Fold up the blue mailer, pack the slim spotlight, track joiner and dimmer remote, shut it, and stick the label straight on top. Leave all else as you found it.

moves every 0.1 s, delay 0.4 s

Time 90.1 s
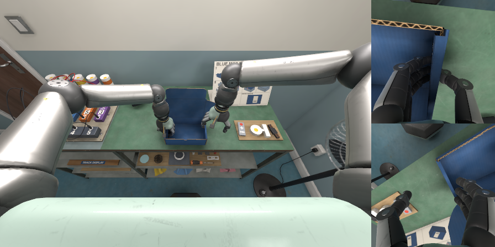C554 R543637349501600503416499554093t500444645i523554647m500555647r477555647e600536314 L469666357500600505400500500004t500511643i523490645m500490645r477489645e411563320 E500554

R534502509500519500500e515502490 Lt500501500i500499500m500499500r500499500
R534503505500519500500e514502490 Li500499500m500499500r500499500
R534503503500519500500e515504489 Lt500503500i500497500m500497500r500497500
R535503501500518500500 Lt500508500i500492500m500492500r500493500
R535503501500518500500 Lt500510501i500492501m500492501r500492501
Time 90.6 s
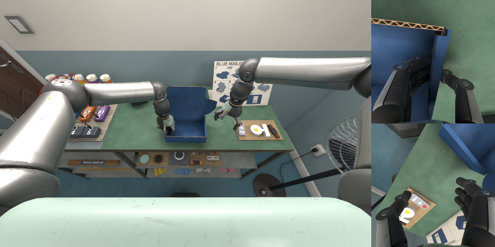C554 R562638356501600502440499580093t500443645i523555647m500555647r477555647e609538308 L469666358500600505400500500008t500513643i523488646m500488646r477487646e412563320 E500554

R535503501500519500500 Li500493501
R534503501500519500500 L499499499m500496501
R534504502500519500500 Lt500502501i500496501m500498500
R533505501500518500500 Lr500499500
R534507501500517500500e508505492
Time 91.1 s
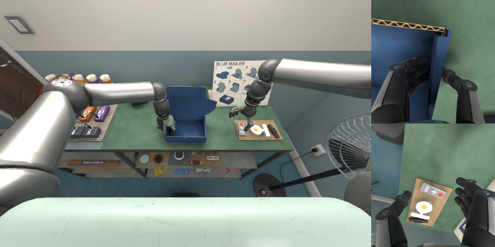C554 R581641357501600501472500596093t500443645i523555647m500555647r477555647e618541301 L469666358500600505400500500025t500522644i523481646m500480647r477479647e412563320 E500554

R534510501500514500500e507504493
R536518502500508500500e503508497
R536524501e503512498
R523516500e501507500
Re500503501
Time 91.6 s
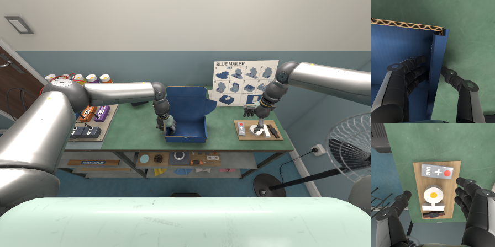C554 R598645358500600500501500600093t500443645i523555647m500555647r477555647e624544295 L469666358500600505400500500027t500524645i523478647m500478646r477478647e412563320 E500554

R499498499
hold
hold
hold
L499500499i500501500
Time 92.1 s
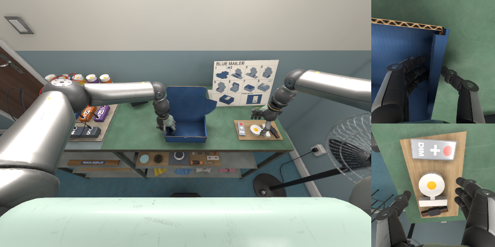C554 R609651358500600500503500600093t500443645i523555647m500555647r477555647e625547293 L469665358500600505400500500027t500524645i523478647m500478646r477478647e412562320 E500554

L498500498
hold
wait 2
R500510498500501500500
R501521496
R501526496500501500500 L499500499
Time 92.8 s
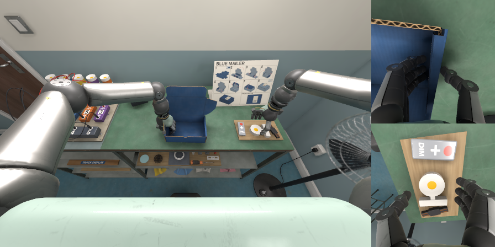C554 R609651358500600500503500600093t500443645i523555647m500555647r477555647e625547293 L469666358500600505400500500027t500524645i523478647m500478646r477478647e412562320 E500554

R500524498t500503500i500499500m500499500r500499500
R499516499t500506500i500495500m500495500r500495500
R499507499t500509500i500492500m500492500r500492500
Rt500510500i500489500m500489500r500490500
Rt500508500i500489500m500489500r500489500 Li500499500
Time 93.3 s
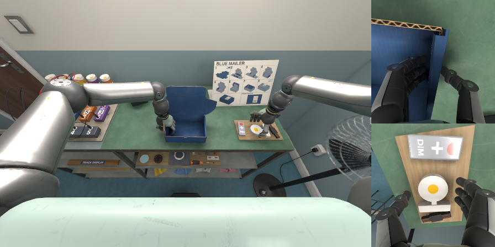C554 R609661357500600500504500600093t500444645i523554647m500555647r477555647e624552295 L468666358500600505400500500027t500524645i523478647m500478646r477478647e412562320 E500554

R499499499t500506500i500488500m500488500r500488500
R499499499t500505500i500488500m500488500r500488500
Rt500506500i500488500m500501500r500488500
Rt500497500i500501500m500499500r500501500
Rt500502500i500502500m500497500r500502500
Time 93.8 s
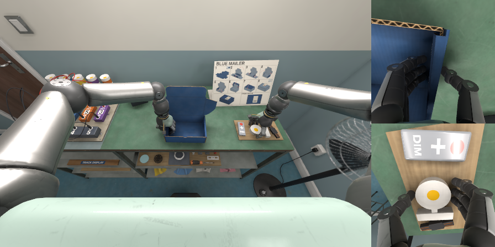C554 R609663357500600500504500600071t500454645i523542647m500542647r477543647e624553295 L468666358500600505400500500027t500524645i523478646m500478646r477478647e412562320 E500554

Rt500506499i500500499m500493499r500500499
Rt500508499r500497499
Rt500511499i500494499m500491499r500494499
Rt500511499i500494500m500490499r500494500
Rm500489499
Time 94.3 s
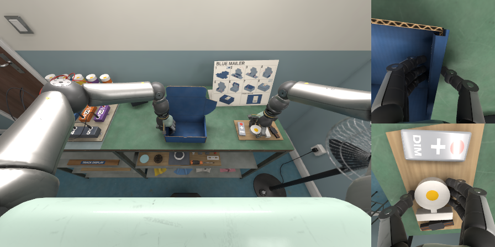C554 R609663357500600500504500600066t500455645i523534646m500539647r477535646e624553295 L469666358500600505400500500027t500524645i523478646m500478646r477478647e412562320 E500554

Rt500511499m500489499
R498498499r500495499 Li500499501
hold
R499498499
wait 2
R494477498e500487499 L499482500501501500500
R487457498 L500464501i500499500
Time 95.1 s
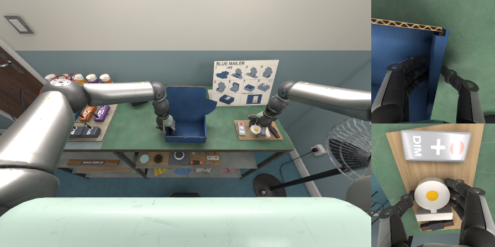C554 R609663357500600500504500600064t500456645i523531647m500539647r477533646e624553295 L469666358500600505400500500027t500524645i523478647m500478646r477478647e412562320 E500554

R479452498501498500500 L500455501501502500500e497472501
R473460495500495500500e499491500 L498457499i500501499e500465502
R468472496500489500500e492488508 L493458500e498458499
R465484496500484500500 L488461501t500502500i500499500m500498500r500498500e493459495
R461489496500481500500 L490470503499496494500t500506500i500495500m500494500r500494500e485477492
R458492495499481500500 L494480504497491488500t500508500i500492500m500492500r500492500e475496489
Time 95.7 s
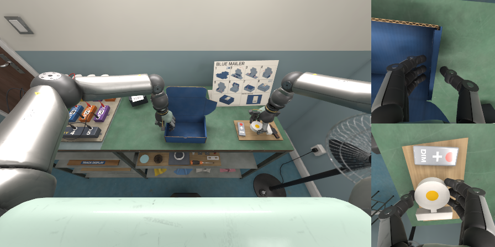C554 R601646357500600501501499600064t500456645i523531647m500539647r477533646e626546293 L469649359500600506400500502027t500524645i523477647m500478646r477478647e410551320 E500554

R457493496500481500500 L495486505497489485500e474504488
R457494495500481500500 L495486506498488485500
R459493495500482500500 L496485505498488485500
R459493494500481500500 L496484505497489484500
R458494495500481500500 L494485505497489484500
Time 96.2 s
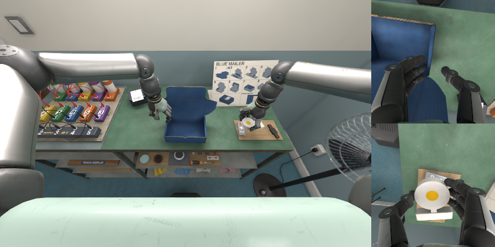C554 R580641355500600500468499595064t500456645i523531647m500539647r477533646e620541299 L465635361514599504401514491040t500530645i523472646m500471647r477471647e399540315 E500554

R458495495500481500500 L492486505498489485500
R458496496500481500500e473494519 L492486505498488485500
R458496496500481500500e470493519 L492486505498488485500
R459497496500482500500 L492487504498489485500
R459498496500482500500 L492487503498489485500
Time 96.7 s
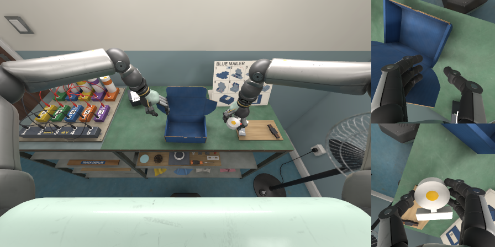C554 R558638353500600500437500577064t500456645i523531647m500539647r477533646e610539308 L463627364540591506414540469044t500532645i523470646m500470647r477470647e385545306 E500554

R460498496500482500500 L492486504498489485500
R459498496501481501500 L492487504497489485500
R459498496501481501500e465497513 L492488503497489485500
R460498496500481500500e463496512 L493488503498488485500
R459499496500481500500e462498511 L492488503498488484500
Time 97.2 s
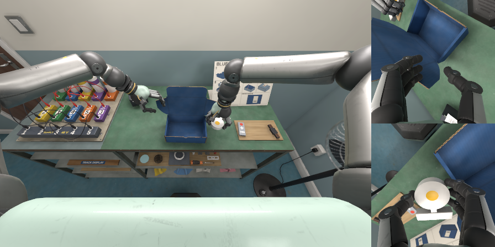C554 R536637351500600500414500551064t500456645i523531647m500539647r477533646e594537317 L459620368562577514436559451044t500532645i523470646m500470647r477470647e374551295 E500554

R460500496501482500500e463500509 L492488502498489484500
R465504497501483500500e466503507 L492489503498489485500
R468511499500484501500e467507506 L493489503498488485500
R476525504500491501500 L494490502498489485500
R482539507 L493490501498489485500
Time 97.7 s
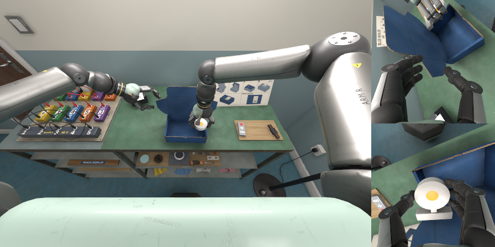C554 R515637350500600500402500521064t500456645i523531647m500539647r477533646e575536323 L456614370576560524464570438044t500532645i523470646m500470647r477470647e366557283 E500554

R489547506 L493490501498489485500
R495547503 L494491501498489486500
R499536501 L497494500499493491500
R501520499 L500497499
R502507499
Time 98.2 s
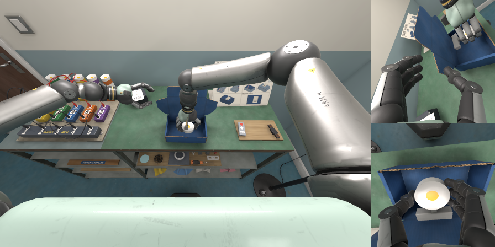C554 R500653352500600500400500503064t500456645i523531647m500539647r477533646e560546326 L451608372583537541502572431044t500532645i523470646m500470647r477470647e361562272 E500554

hold
hold
hold
hold
hold
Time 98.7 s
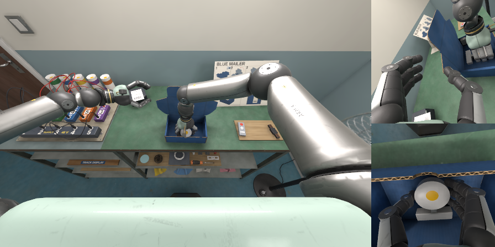C554 R500664353500600501400500503064t500456645i523531647m500539647r477533646e558554326 L450606373583531546512571431044t500532645i523470646m500470647r477470647e360563270 E500554

R502499499 L503498499
R503499499
hold
L501499498
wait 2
R500500499
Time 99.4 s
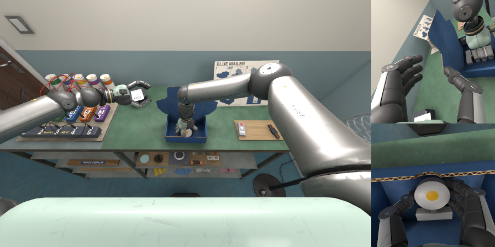C554 R500664353500600501400500503064t500456645i523531647m500539647r477533646e558554326 L450606373583531546512571431044t500532645i523470646m500470647r477470647e360563270 E500554

Rt500509499i500497499m500492499r500496499
R501500499t500503500i500499500m500497500r500499500
Rt500499500i500501500m500501500r500501500
hold
Rt500499500i500501500m500501500r500501500
Rt500499500i500501500m500501500r500501500
Rt500497500i500504500m500503500r500504500
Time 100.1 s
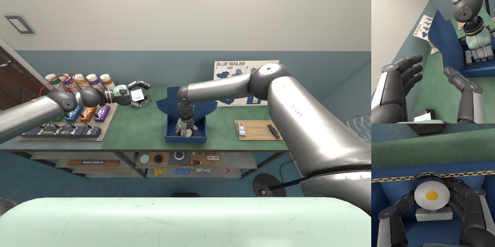C554 R500665353500600501400500503067t500455645i523532647m500540647r477534646e558554326 L450606373583531546512571431044t500532645i523470646m500470647r477470647e360563270 E500554

Rt500493500i500509500m500506500r500509500
Rt500492500i500514500m500508500r500514500
Rt500494500i500513500r500511500
Rt500498500
Rt500501500
R501497499t500502500e496497501
R501485499t500502500e499488501
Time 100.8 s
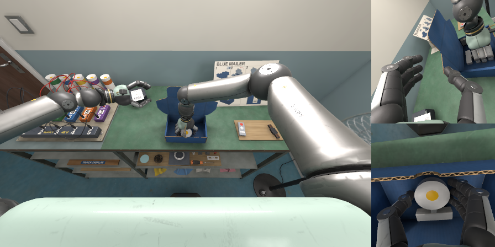C554 R500665353500600501400500503080t500448645i523543647m500547647r477545647e558554326 L450606373583531546512571431044t500532645i523470646m500470647r477470647e360563270 E500554

R501471498
R501465498
R502465498
R503468496
R504471493
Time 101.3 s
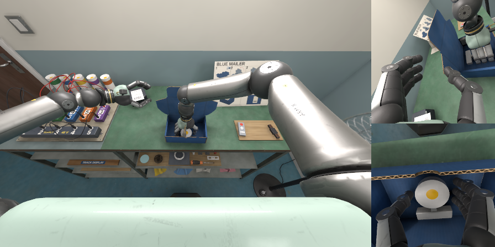C554 R500661353500600501400500503082t500448645i523548647m500549647r477548647e559549326 L450606373583531546512571431044t500532645i523470646m500470647r477470647e360563270 E500554

R504472492
R507473492t500499500i500502500m500502500r500502500
R523481493499498499500t500495500i500506500m500506500r500506500e520485496
R539489494500496500500t500492500i500509500m500509500r500509500e531488494
R543496497500490500500t500489500i500511500m500511500r500511500e534493493
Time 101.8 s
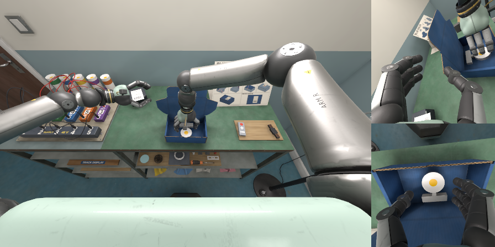C554 R501643351499600501400499503082t500449645i523548647m500549647r477548647e564539325 L450606373583531546512571431044t500532645i523470646m500470647r477470647e360563270 E500554

R539499500500484500500t500489500i500511500m500511500r500511500e529493492
R538501502499482500500t500489500i500511500m500511500r500511500
R539500503500482500500t500491500i500510500m500509500r500509500 L500499499
R542501504500481500500t500493500r500506500
R543501504500481500500t500495500
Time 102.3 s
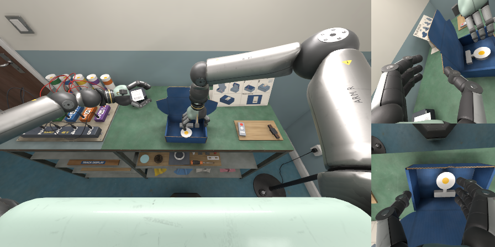C554 R516637349500600501400500491100t500441645i523559647m500559647r477559647e580533322 L450606373583531546512571431044t500532645i523470646m500470647r477470647e360563270 E500554

R542501503500481500500e524494488
R542500503500481500500
R541500503500481499500
R541501503500481500500
R542501503500481500500e525507486
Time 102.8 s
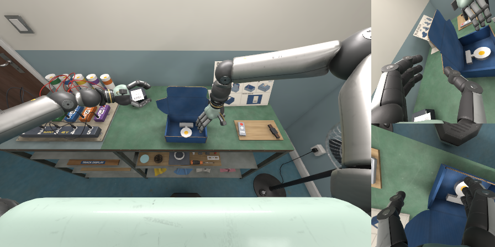C554 R540637351499600500411499454123t500429645i523570647m500570647r477570647e595530315 L450606373583531546512571431044t500532645i523470646m500470647r477470647e360563270 E500554

R542502502500482500500e524509486
R541503502501482500500e522510486
R541502502501481500500e520509486
R541502502500481499500e518510487
R541502502500481499500e517511487
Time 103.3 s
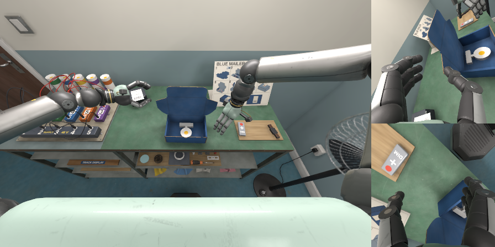C554 R561638353499600500430499428124t500428645i523570647m500570647r477570647e610531307 L450606373583531546512571431044t500532645i523470646m500470647r477470647e360563270 E500554

R541503502500481500500
R542503502500481500500
R541502502501481500500e512507488
R540502502501481500500e511508489
R541503501500481499500
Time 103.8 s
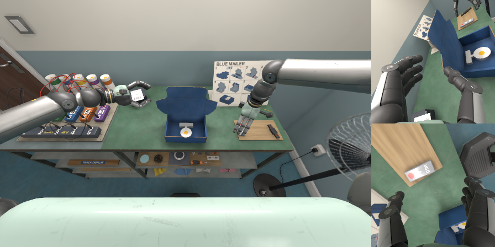C554 R585640355500600500463499407124t500428645i523570647m500570647r477570647e620536298 L450606373583531546512571431044t500532645i523470646m500470647r477470647e360563270 E500554

R542503502500481499500e506506494
R540503502501481500500e506509494
R539505501500482500500e505508495
R541509502500486500500e504512497
R543513502500492500500
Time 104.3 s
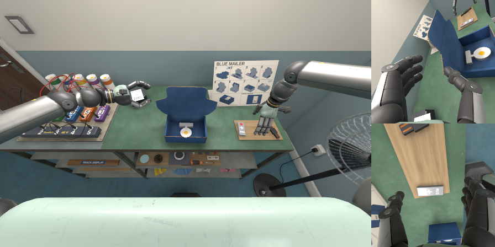C554 R606642356500600500495500400124t500428645i523570647m500570647r477570647e626539292 L450606373583531546512571431044t500532645i523470646m500470647r477470647e360563270 E500554

R544519502500496499500
R540521502e496518508
R525514501e499516505
Re499508503 Le501499503
hold
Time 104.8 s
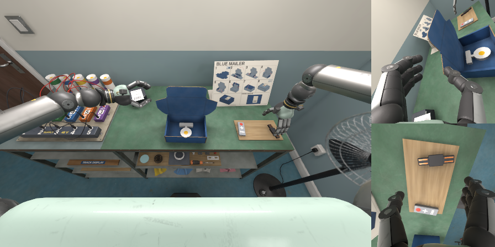C554 R629647358499600499519500402124t500428645i523570647m500570647r477570647e628545291 L450606373583531546512571431044t500532645i523470646m500470647r477470647e360563270 E500554

hold
R502511496501501500500
R505521494
R505526494
R501524497t500501500i500499500r500499500
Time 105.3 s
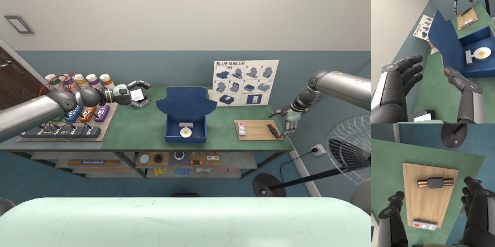C554 R637652358500600500520500402124t500428645i523570647m500570647r477570647e627549291 L450606373583531546512571431044t500532645i523470646m500470647r477470647e360562270 E500554

R499517499t500505500i500495500m500496500r500495500
R499507499t500508500i500492500m500493500r500492500
Rt500510500i500490500m500490500r500490500
Rt500511500i500488500m500490499r500490500
Rt500510500i500488500m500503500r500489500
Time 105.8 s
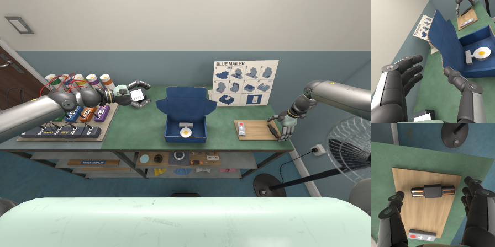C554 R639664357500600500519500402123t500429645i523570647m500570647r477569647e626555292 L450606373583531546512571431044t500532645i523470646m500470647r477470647e359562270 E500554

Rt500509500i500499500m500506500r500489500
R500501500t500509500r500489500
Rt500509500i500501501r500489500
R500501499t500509500r500499500
Rt500509500
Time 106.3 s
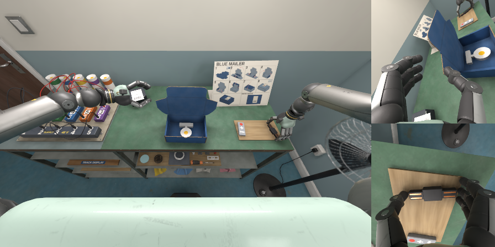C554 R639664357500600501519501402108t500438645i523560646m500564647r477554647e627555292 L450606373583531546512571431044t500532645i523470646m500470647r477470647e360562270 E500554

Rt500509501
hold
R499498498i500501500r500499501
R493481497t500506500r500499500
R485462498
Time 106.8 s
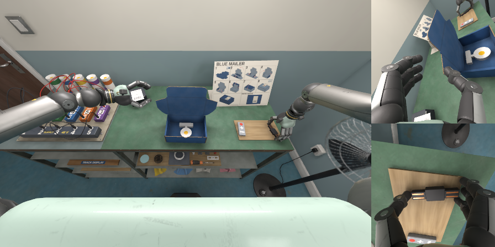C554 R639664357500600501519501402103t500446644i523562647m500567647r477554646e627555292 L450606373583531546512571431044t500532645i523470646m500470647r477470647e360562270 E500554

R476455498t500503500
R469460497e502480496
R461471497500501500500t500502500
R454483497500502500500
R450491496499503500500t500502500
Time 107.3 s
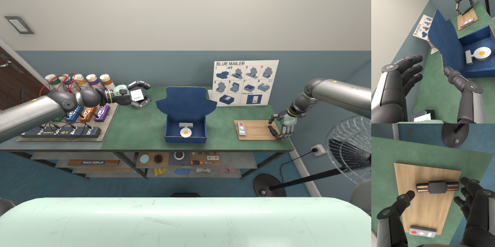C554 R633652356500600501519501402096t500452645i523563647m500567647r477553646e630549288 L450606373583531546512571431044t500532645i523470646m500470647r477470647e359562270 E500554

R450494496
R450495496500502501500t500492500i500499500r500498500
R449496496500502501500t500496501i500497501m500497501r500496501e489497515
R449496496500502500500t500493500i500498500m500498500r500496500e486496518
R449495496500502500500t500500499i500495500m500494500r500495500e483497520
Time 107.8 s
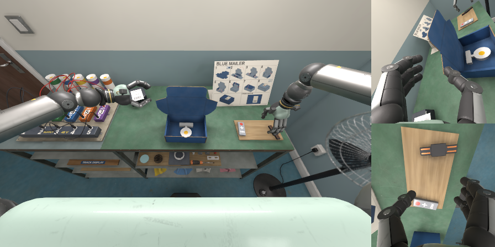C554 R608642355501600501516500401094t500454645i523563647m500567647r477553646e629544289 L450606373583531546512571431044t500532645i523470646m500470647r477470647e360562270 E500554

R450495496500502500500t500504499i500492499m500492499r500495499e481498521
R449495497500502501500t500506499i500490499m500490499r500495500e478490522
R450496496500503501500t500505500i500489499m500490499r500495500e473488524
R450495496i500489500m500490500e473493523
R451495497500502500500i500494500m500489500e472500523
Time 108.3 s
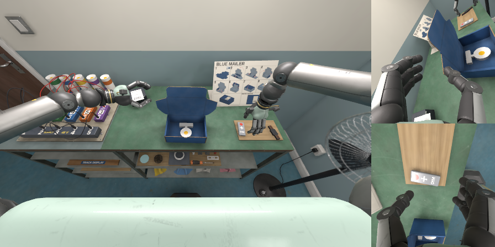C554 R584641354501600501512501401095t500449645i523559647m500562647r477549646e622543298 L450606373583531546512571431044t500532645i523470646m500470647r477470647e360562270 E500554

R450497498499502500500t500498500i500496500m500494500e468500524
R449498499500502501500t500499500i500498500m500495500e462494524
R451499500500502500500t500501500e460491522
R450498500500502500500t500501500i500498500r500498500
R450499501500502501500t500506500i500496500m500496500r500496500
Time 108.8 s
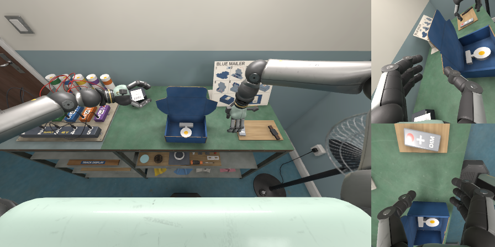C554 R556638353501600501508501400074t500454645i523545646m500546646r477543646e607539311 L450606373583531546512571431044t500532645i523470646m500470647r477470647e360562270 E500554

R451499500500502501500t500501500i500500501m500499500r500500501
R451499500500502500500t500501500r500501500
R450499500500502500500i500502500r500502500e454501512
R451499501500503500500e452493508
R451499501e452494505
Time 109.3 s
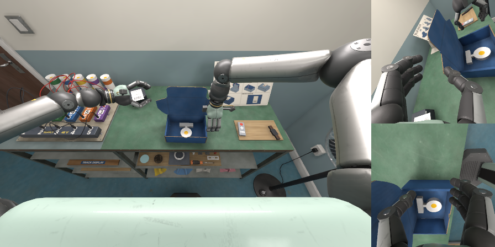C554 R526638354500600500503500400068t500456645i523541646m500542646r477541647e585538321 L450606373583531546512571431044t500532645i523470646m500470647r477470647e360562270 E500554

R451500501501502501500e451503504
R453505502501502501500e454511502
R456513503500502501500e450514499
R468527506500501500500e459522498
R478539508e466534497
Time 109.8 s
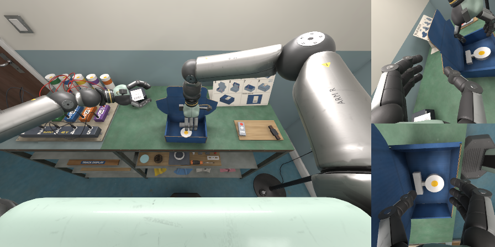C554 R499638355501600500499500400069t500456645i523543646m500542646r477543647e560537325 L450606373583531546512571431044t500532645i523470646m500470647r477470647e361562270 E500554

R490547506
R497546504
R500535501
R501521499
R501509499
